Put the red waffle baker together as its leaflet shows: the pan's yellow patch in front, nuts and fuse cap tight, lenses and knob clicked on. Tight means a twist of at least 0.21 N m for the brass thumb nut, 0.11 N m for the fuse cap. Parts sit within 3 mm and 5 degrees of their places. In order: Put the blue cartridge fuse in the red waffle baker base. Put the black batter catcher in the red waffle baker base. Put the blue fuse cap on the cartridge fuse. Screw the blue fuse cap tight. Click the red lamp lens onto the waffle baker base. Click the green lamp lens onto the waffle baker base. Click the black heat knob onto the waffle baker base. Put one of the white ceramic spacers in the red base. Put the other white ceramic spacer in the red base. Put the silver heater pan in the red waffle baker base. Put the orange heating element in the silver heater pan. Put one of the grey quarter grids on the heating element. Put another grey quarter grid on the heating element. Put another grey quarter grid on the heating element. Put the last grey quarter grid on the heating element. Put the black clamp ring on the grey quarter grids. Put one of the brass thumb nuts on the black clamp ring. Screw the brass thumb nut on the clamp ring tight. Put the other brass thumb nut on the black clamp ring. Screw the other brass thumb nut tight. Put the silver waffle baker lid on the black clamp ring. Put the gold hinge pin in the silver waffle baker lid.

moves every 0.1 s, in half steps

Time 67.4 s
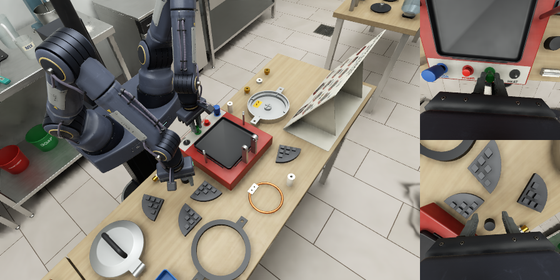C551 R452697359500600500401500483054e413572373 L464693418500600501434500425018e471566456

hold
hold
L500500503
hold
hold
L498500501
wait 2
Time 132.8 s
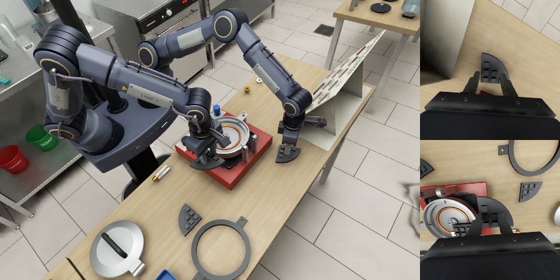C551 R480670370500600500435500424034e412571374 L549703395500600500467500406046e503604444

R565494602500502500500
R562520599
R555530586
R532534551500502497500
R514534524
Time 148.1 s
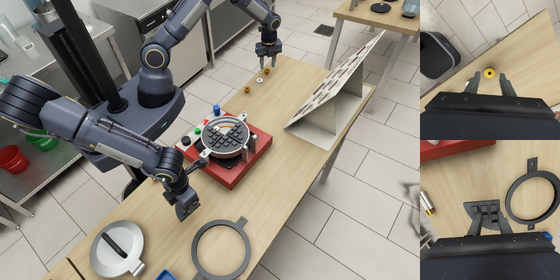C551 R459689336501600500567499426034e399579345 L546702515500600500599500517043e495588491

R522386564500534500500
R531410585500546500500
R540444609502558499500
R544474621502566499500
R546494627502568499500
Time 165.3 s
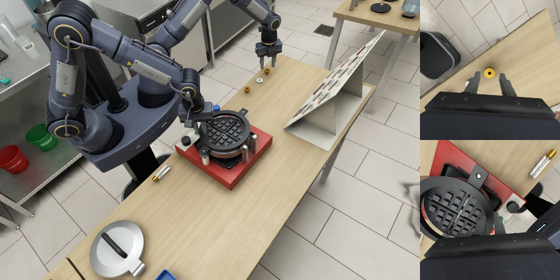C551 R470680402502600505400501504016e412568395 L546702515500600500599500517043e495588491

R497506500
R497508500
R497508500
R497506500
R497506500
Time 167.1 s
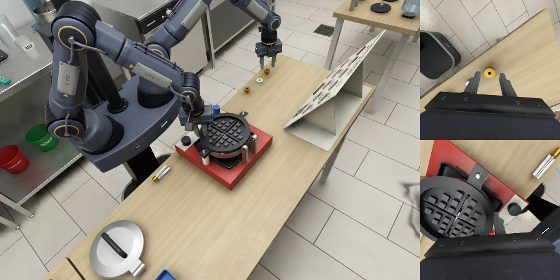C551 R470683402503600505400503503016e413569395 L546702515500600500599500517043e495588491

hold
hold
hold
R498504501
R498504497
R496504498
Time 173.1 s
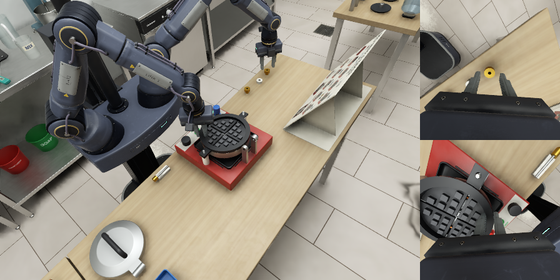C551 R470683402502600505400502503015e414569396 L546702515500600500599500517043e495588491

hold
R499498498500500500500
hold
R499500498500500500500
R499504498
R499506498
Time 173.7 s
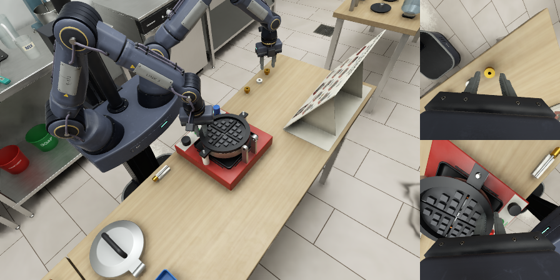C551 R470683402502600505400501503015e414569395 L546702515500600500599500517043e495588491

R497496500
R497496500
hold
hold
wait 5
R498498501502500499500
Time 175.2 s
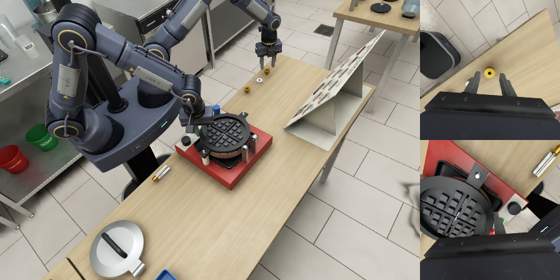C551 R470683402502600509400501503016e414569393 L546702515500600500599500517043e495588491

R497496500500500500500
hold
hold
hold
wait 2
R497496502500502500500
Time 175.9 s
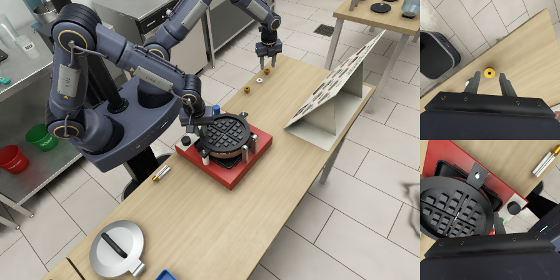C551 R470683402501600509400500504015e414569393 L546702515500600500599500517043e495588491

hold
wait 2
R499500498
hold
hold
R497500500
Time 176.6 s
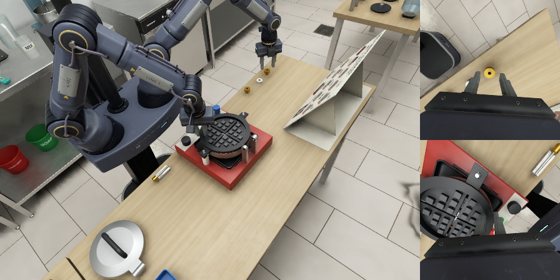C551 R471683403501600510400500504015e414570393 L546702515500600500599500517043e495588491

hold
R498500497500498500500
hold
hold
hold
R497500500
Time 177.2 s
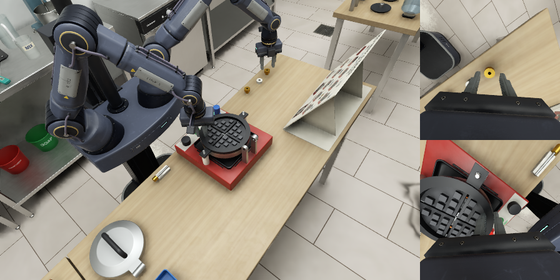C551 R471683402500599510400500504015e414570392 L546702515500600500599500517043e495588491

R497500500499500498500
R497500500
R497500500
hold
hold
R497496500
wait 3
R497500500500500500510
R497500500500500500508
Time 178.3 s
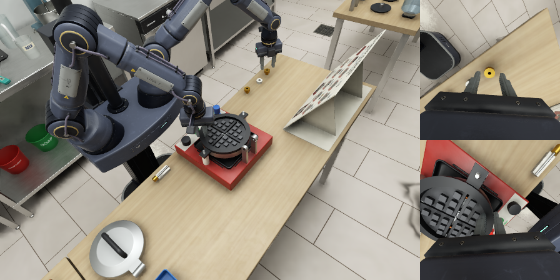C551 R470684402500600510400500504015e415570393 L546702515500600500599500517043e495588491

hold
hold
hold
R499488498 L497506500
R499472498 L497520500
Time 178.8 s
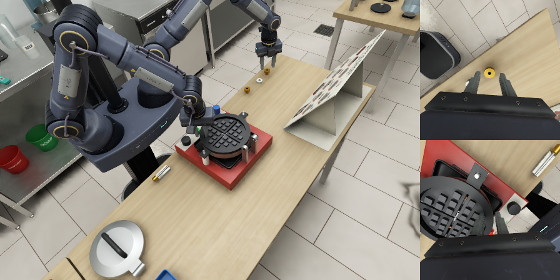C551 R470683402500600510400500504023e414570393 L546702515500600500599500517043e495588491

R491462492499498498500 L497528500
R482464481499494498500 L498528501500500500460
R461478454499486498500 L497520500500500500460
R441498425499478498517 L497506500500500500460
R423510405496474498500
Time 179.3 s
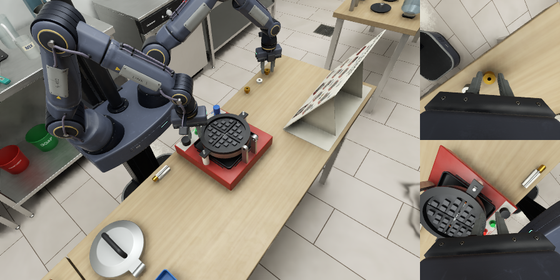C551 R465677396501600509400501497023e406565387 L546708515500600500599500517035e498592492

R416512396496470498500 L497498500500500497472
R414512394496468498500
R416512393496468498500 L497498500500500500500
R416512393496470498500
R414514394497470500500
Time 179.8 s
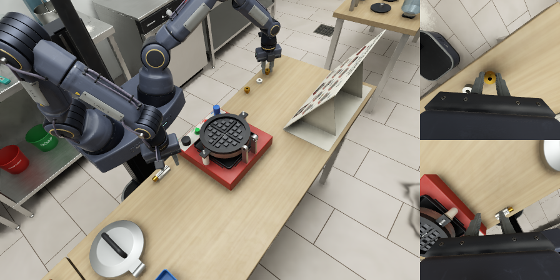C551 R442680366501600506406503467040e392562371 L546708515500600500599500517025e498592492

R413514393496468501500
R414512394496468501500
R415512391494468499500
R414514390496468498500
R416514393497470500500
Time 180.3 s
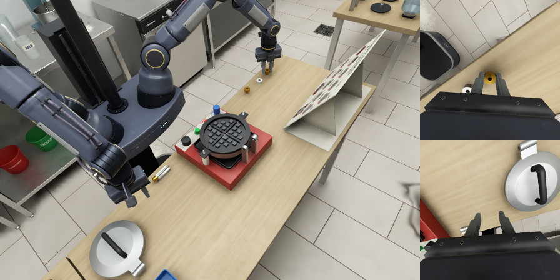C551 R420684338501600503419502441040e378563359 L546708515500600500599500517025e498592492

R414512390496468501500
R420512398496470501500
R428510412496474501500
R447514435497480500500
R469516463497488500500
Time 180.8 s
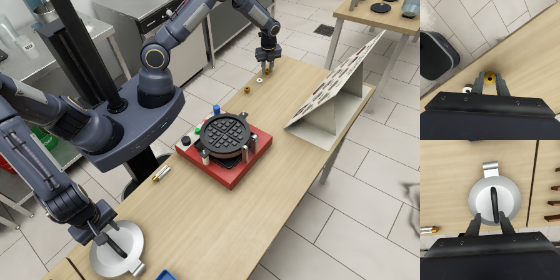C551 R401688314500600501435501424040e370567350 L546708515500600500599500517025e498592492

R488514484
R496506495
hold
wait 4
R498498501
hold
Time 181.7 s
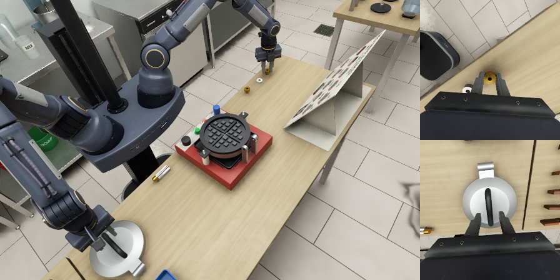C551 R400689312500600500437500422040e371568349 L546708515500600500599500517025e498592492

hold
L499482498
L497464492500498500500
L485448468500494500500
L472444438500490500500
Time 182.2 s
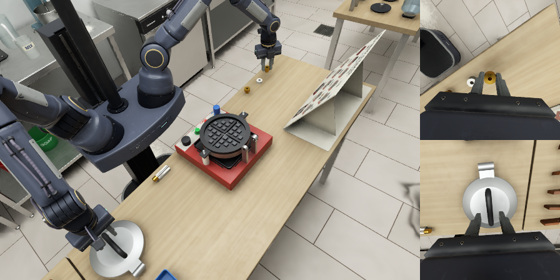C551 R400689312500600500437500422040e371568349 L544701511500600500598500520025e495587490

L463448407500484500500
L456454389500480500500
L453460382500480500500
L450460381500480500500
L451460383498480501500
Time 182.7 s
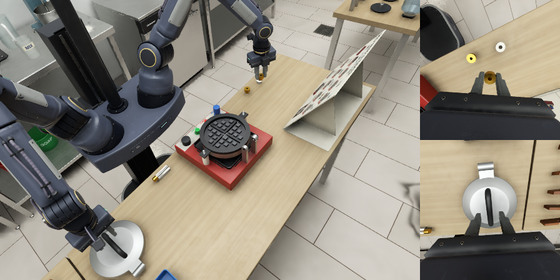C551 R400689312500600500437500422040e371568349 L533690481501600500593499536025e483573477

L453460382498480501500
L453460382501478502500
L453460382500478500500e455472469
L453460382498480501500
L453462385498480501500
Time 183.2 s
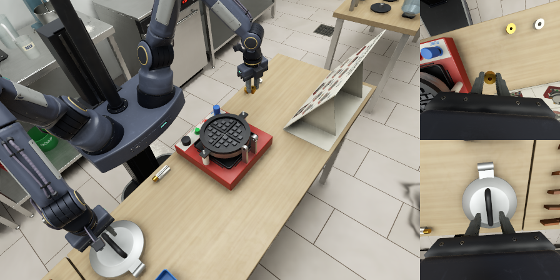C551 R400689312500600500437500422040e371568349 L521679450500600500585500553025e470564467

L454462383500480500500
L453462385500480500500
L458466398500482500500
L468476421498484501500
L479494450498490501500e487502464
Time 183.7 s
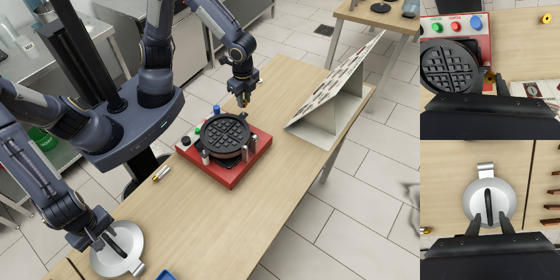C551 R400689312500600500437500422040e371568349 L510672424500600500575500566025e462561458

L489512476e494506467
hold
R501498502 L500504500
L500500503499498498500
hold
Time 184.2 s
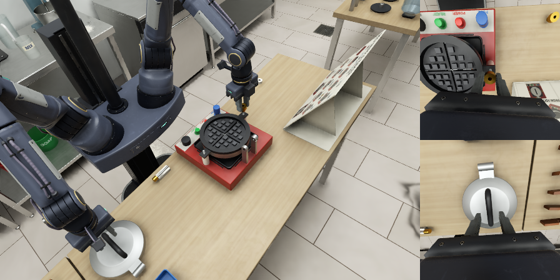C551 R400689312500600500437500422040e371568349 L510674423500600500574500567025e461562454

L498498501500500500500
hold
hold
L500500503
L498500504
L498502504e497500490
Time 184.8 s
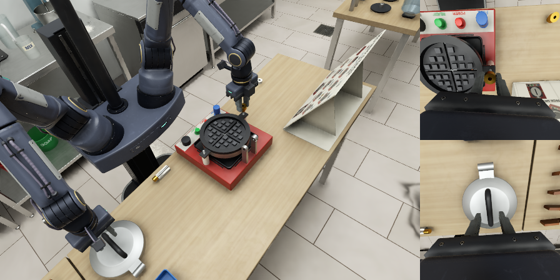C551 R400689312500600500437500422040e371568349 L510674423500600500575500567025e461562454

L500504503e498502484
L498508501e498504481
L498508501e499504483
L498508501e499504483
L500508503e499504483
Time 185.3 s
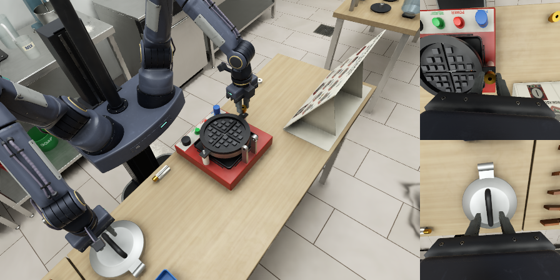C551 R400689312500600500437500422040e371568349 L510676423500600500575500567025e460563450

L500508503e499506486
L498508501e501506489
L498508501e504504492
L498508501
L498508501
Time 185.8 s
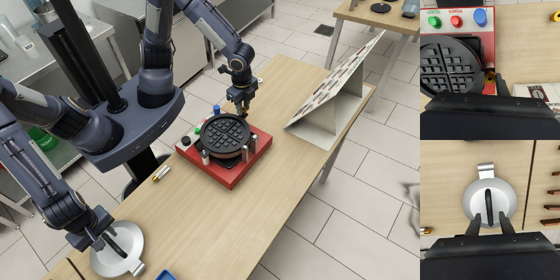C551 R400689312500600500437500422040e371568349 L510679423500600500575500567025e461564447

L498498501
hold
hold
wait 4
L498500501500524500500
L498500501500562500500
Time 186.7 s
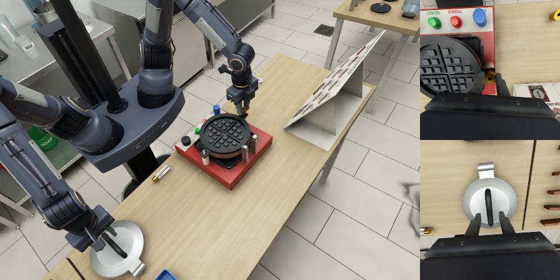C551 R400689312500600500437500422040e371568349 L510679423500600500578499562025e461564447

L498502501498590501500
L498502501498598501500
L498500501500598500500
L498500501500598500500
L498500501500598500500
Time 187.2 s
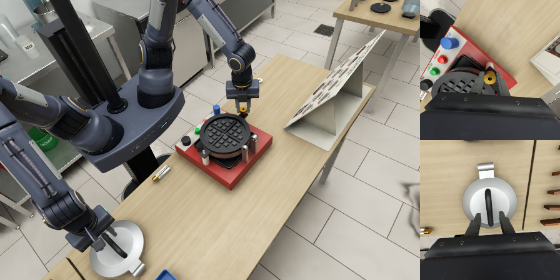C551 R400689312500600500437500422040e371568349 L510679423501600500599500483025e465564455

L498500501500598500500
L498502501500598500500
L498500501500596500500
L497500500501598502500
L497500500501598502500
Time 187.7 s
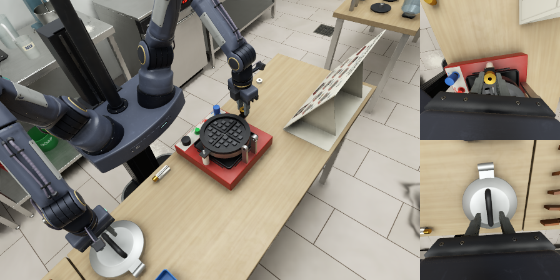C551 R400689312500600500437500422040e371568349 L510679423501600500549500413025e470564461

L497500500500596500500
L497500500500596500500
L497500500501596502500
L497500500500596500500
L497500500500596500500
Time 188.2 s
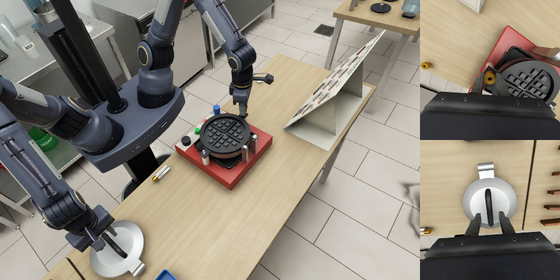C551 R400689312500600500437500422040e371568349 L510679423500600500472500404025e473566466

L497500500500596500500
L497500500500598500500
L497500500500598500500
L497500500500598500500
L497500500500600500500
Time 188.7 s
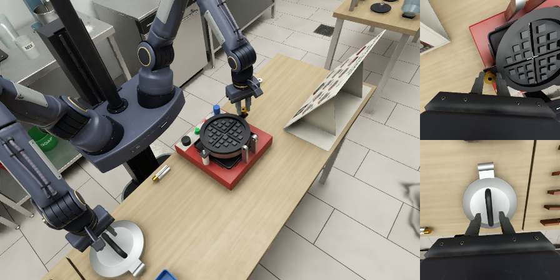C551 R400689312500600500437500422040e371568349 L510679423500600500405500468025e476567470

L497500500500598500500
L497500500500596500500
L497500500500598500500
L497500500500598500500
L497500500500596500500
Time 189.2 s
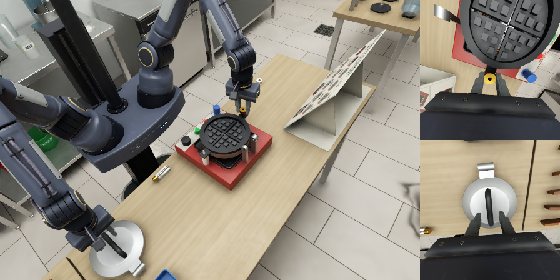C551 R400689312500600500437500422040e371568349 L510679423500600500415500553025e479569474

L497502500500598500500
L498500501500598500500
L498500501500598500500
L498500501500600500500
L498500501500596500500
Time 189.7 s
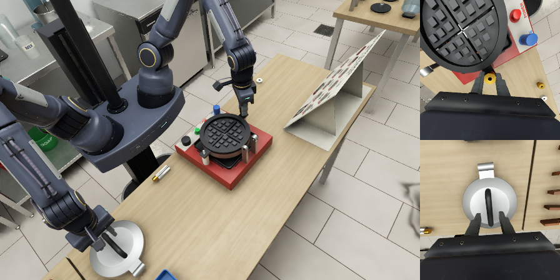C551 R400689312500600500437500422040e371568349 L510679423500600500487500599025e481572477

L498500501500598500500
L498502501500596500500
L498500501500596500500
L498500501500598500500
L498500501500594500500
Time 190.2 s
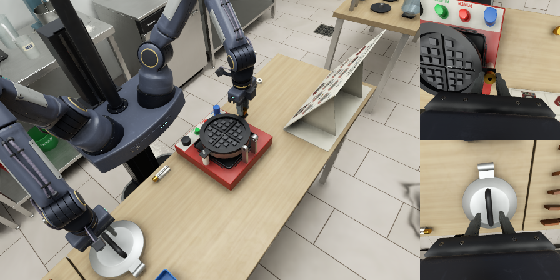C551 R400689312500600500437500422040e371568349 L510679423500600500569500573025e484574481

L497500500500564500500
L497500500500528500500
hold
hold
L497502500500500500510
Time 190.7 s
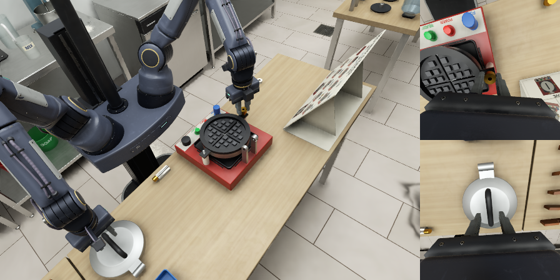C551 R400689312500600500437500422040e371568349 L510679423500600500587500550025e485575482

hold
hold
hold
hold
hold
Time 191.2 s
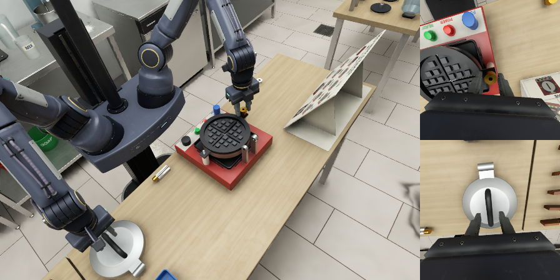C551 R400689312500600500437500422040e371568349 L510679423500600500587500550035e486575482

L500498503499496498500
L500498503499464498500
L498498501500422500500
L498498501500398500500
L498498501500390500500
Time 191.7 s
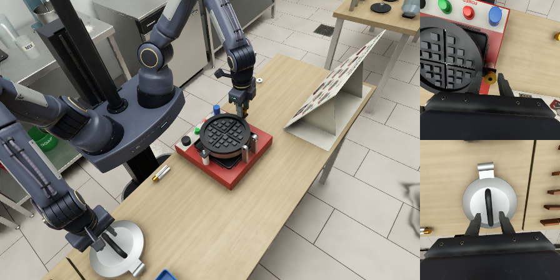C551 R400689312500600500437500422040e371568349 L510679423500600500547500588035e484574480

L498498501500390500500
L498498501500390500500
L498498501500388500500
L498500501500390500500
L498500501500390500500
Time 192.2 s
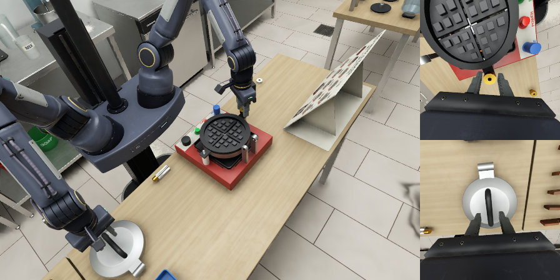C551 R400689312500600500437500422040e371568349 L510679423500600500451500587035e481571476

L498498501500390500500
L498498501500392500500
L498498501500390500500
L498498501500390500500
L498498501500390500500
